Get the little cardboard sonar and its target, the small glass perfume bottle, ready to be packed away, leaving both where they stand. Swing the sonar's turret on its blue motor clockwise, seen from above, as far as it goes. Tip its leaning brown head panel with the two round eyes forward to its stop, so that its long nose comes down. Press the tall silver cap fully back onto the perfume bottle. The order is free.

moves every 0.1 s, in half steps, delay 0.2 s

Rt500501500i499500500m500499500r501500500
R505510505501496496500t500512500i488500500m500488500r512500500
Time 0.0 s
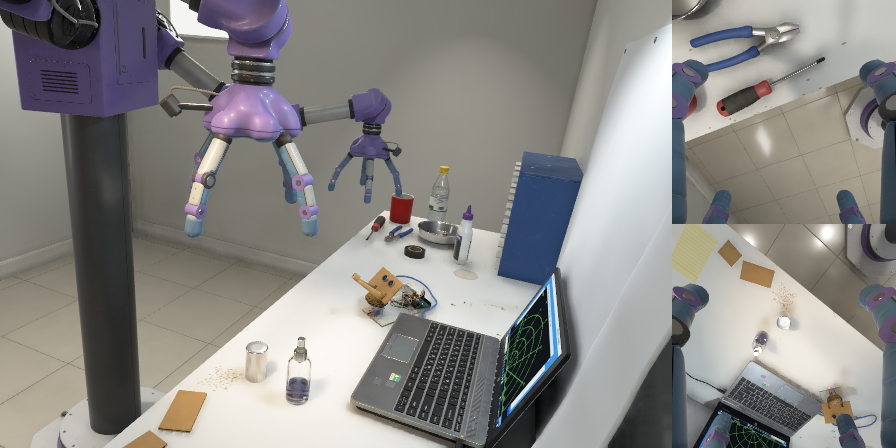C519 R472554418500600500550500586195t500390679i609500679m500609679r391500679 L532595622500600500501500400195t500610679i610500679m500390679r390500679

R514524512505490491500
R523538521508484485500t500510499i490500499m500490499r511500499
R531546530511480478500t500506499i490500499m500490499r510500499
R534546537514478474500t500505500i489500500m500489500r511500500
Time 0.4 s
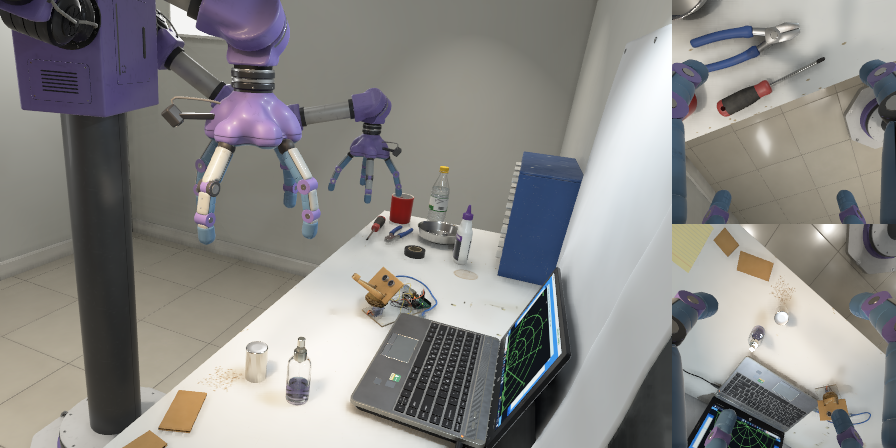C519 R475559421506600503544495590174t500403679i597500679m500597679r403500679 L532595622500600500501500400195t500610679i610500679m500390679r390500679

R535542541516478471500t500505500i488500500m500488500r512500500
R535536545516480471500t500507500i487500500m500487500r513500500
R533530548516480471500t500508500i488500500m500488500r512500500
R533524548514482470500t500509500i488500500m500488500r512500500
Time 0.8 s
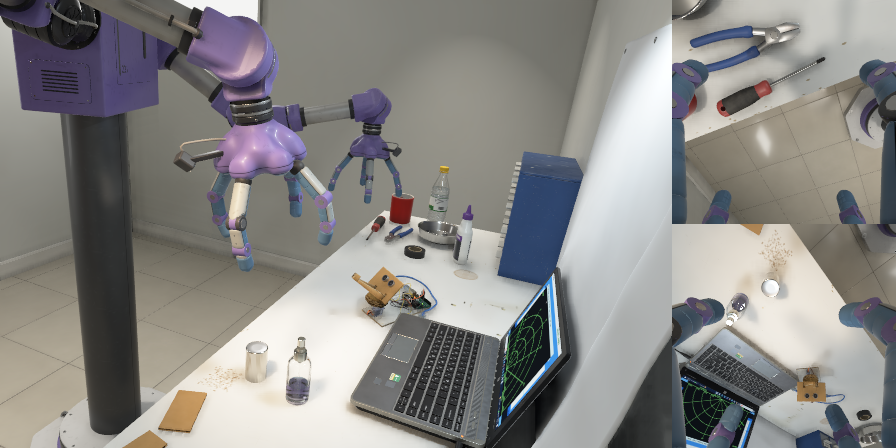C519 R482568430523596516527478594152t500411679i582500679m500582679r418500679 L532595622500600500501500400195t500610679i610500679m500390679r390500679

R533520548516484469500t500509500i488500500m500488500r512500500
R532514550516484469500t500509500i488500500m500488500r512500500
R534510550515486467500t500509500i488500500m500488500r512500500
R534504550515488465500t500509500i488500500m500488500r512500500
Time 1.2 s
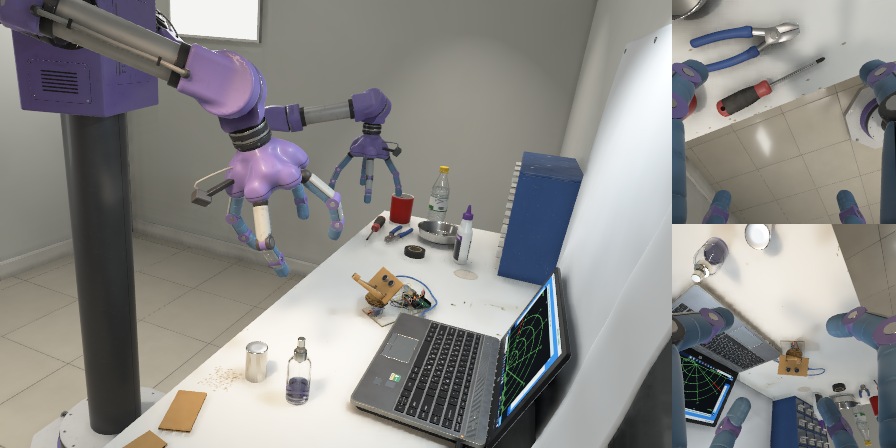C519 R488572439538588528511466593129t500421679i569500679m500569679r431500679 L532595622500600500501500400195t500610679i610500679m500390679r390500679

R534496550515490465500t500511500i489500500m500489500r511500500
R529490544516490469500t500512500i495500500m500495500r505500500
R521486535512492474500t500512500i496500500m500496500r504500500
R517484532513494478500t500512500
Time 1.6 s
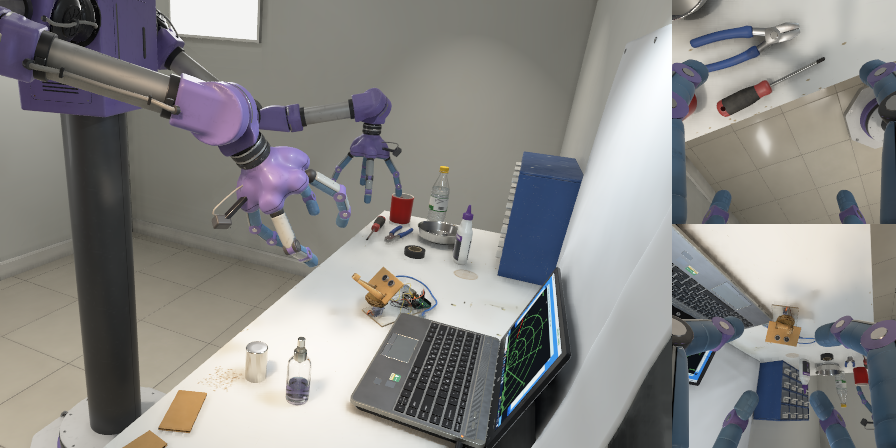C519 R496571450554574540493456590102t500434679i555500679m500555679r445500679 L532595622500600500501500400195t500610679i610500679m500390679r390500679

R515478534515492476500t500509498i483500496m500483496r517500496
R518472536516492469500t500503500i499500500m500499500r501500500
R519464536515494467500t500512497i484500495m500484495r515500495
R521460535515496467500t500500501i507500502m500507502r493500502
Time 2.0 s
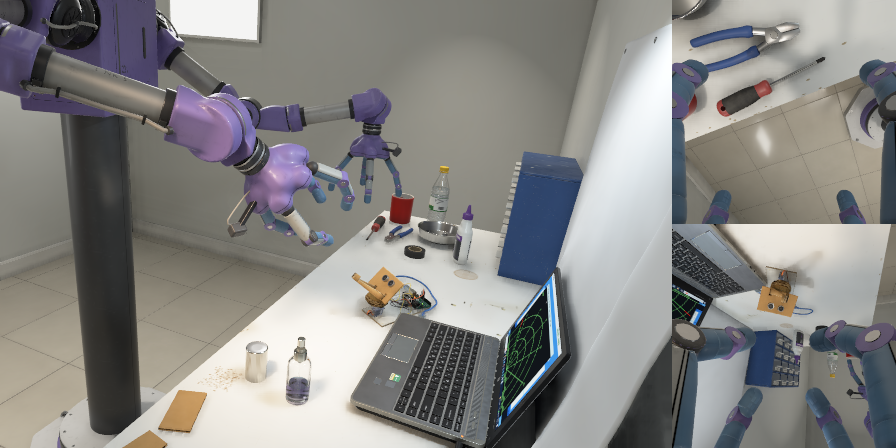C519 R500566458564557551477450584078t500448678i545500677m500545677r455500677 L532595622500600500501500400195t500610679i610500679m500390679r390500679

R523456529515500465500
R525454520515504465500
R529458508511508466500
R535462493507514467500
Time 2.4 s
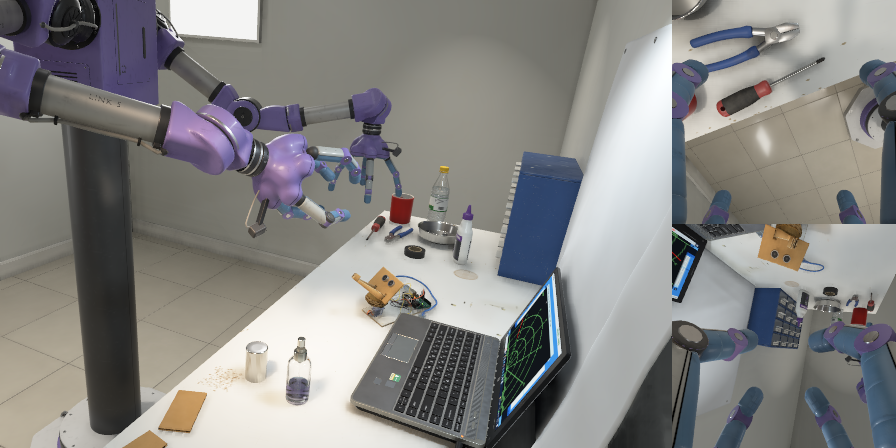C519 R505556464575534556465449578083t500448679i551500679m500551679r449500679 L532595622500600500501500400195t500610679i610500679m500390679r390500679

R537470478503522469500r499500500
R535478466498526474500
R534482456493530479500
R531484449491532479500
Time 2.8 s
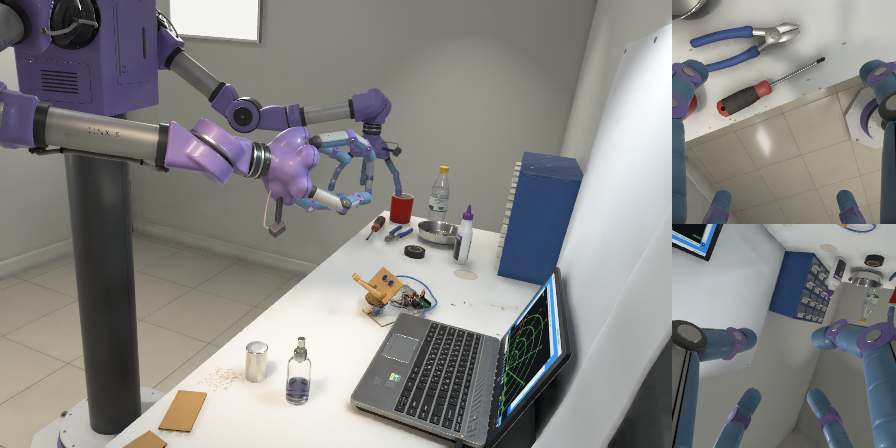C519 R513548460588515546465455582084t500448679i552500679m500552679r448500679 L532595622500600500501500400195t500610679i610500679m500390679r390500679

R527484447491532481500
R522484444491532483500
R518484445493532483500
R516486447497534482500
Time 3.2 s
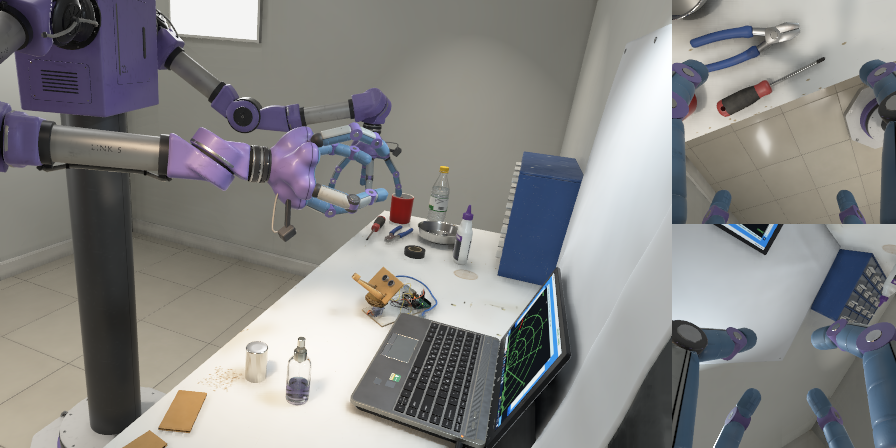C519 R519545449596507527477464591084t500448679i552500679m500552679r448500679 L532595622500600500501500400195t500610679i610500679m500390679r390500679

R515498451500536488500
R516518459503536495500
R520536471507532503500
R522550485508526511500
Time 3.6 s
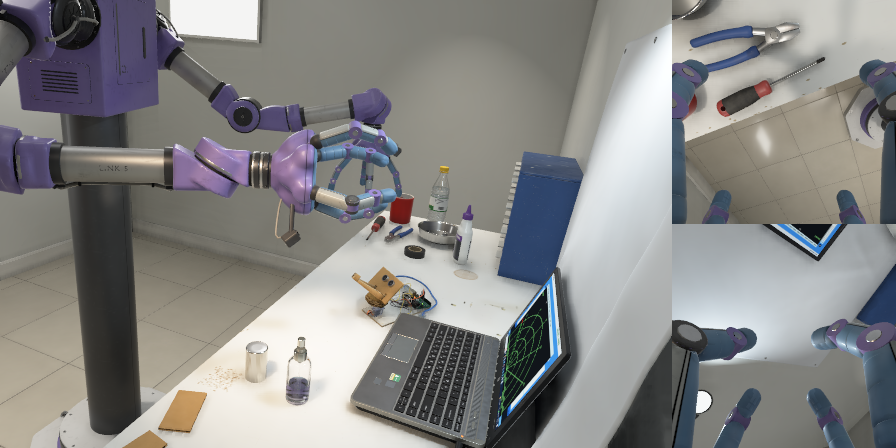C519 R522543437600498502497468595084t500448679i552500679m500552679r448500679 L532595622500600500501500400195t500610679i610500679m500390679r390500679

R522560497509522519500
R522568509506520525500
R520568515505518532500
R517562520503518534500
